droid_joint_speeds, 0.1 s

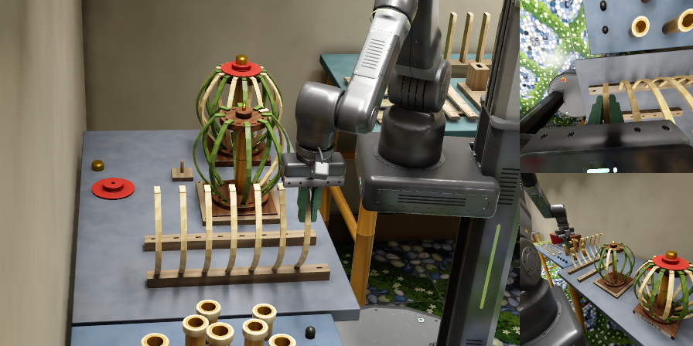R joints -67 39 89 -2 54 -32, 310 413 934, 1 -5 -100, 98 18 0, 10. Torso joints 471. Base. Camera 410 1807 1742, 0 -89 -46, -100 -2 5

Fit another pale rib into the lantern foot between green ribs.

[0.01, -0.16, -0.07, 0.03, 0.21, 0.14, 1.00, 0.000, 0.000, 0.000, 0.00]
